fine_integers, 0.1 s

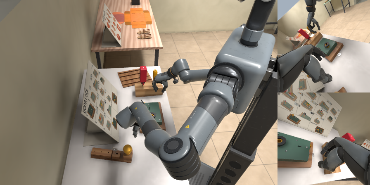R 424 -55 143, 1 1 -100, 98 18 1, 24, tips 17 26 124, 25 67 125, 6 67 125, -13 40 67. L 376 271 149, -1 1 -100, -28 96 1, 66, tips 17 -6 124, 27 -89 125, 6 -88 125, -13 -40 66. Base. Camera 23 803 1005, 40 -61 -69, -84 -54 -1
42406,-5545,14287,-20062,-24149,-177,2433,1687,2637,12394,2537,6749,12505,560,6692,12477,-1308,3995,6663,37640,27132,14861,4419,-31068,-216,6557,1715,-626,12383,2740,-8885,12464,560,-8782,12463,-1311,-4022,6633,0,0,0

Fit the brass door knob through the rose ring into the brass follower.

42396,-5512,14313,-20063,-24153,-171,2456,1672,2553,12397,2545,6733,12502,560,6694,12474,-1310,3994,6672,37619,32543,14748,1015,-31479,-105,5904,1715,-726,12383,2752,-8509,12469,560,-8434,12465,-1311,-4022,6733,5,0,-4
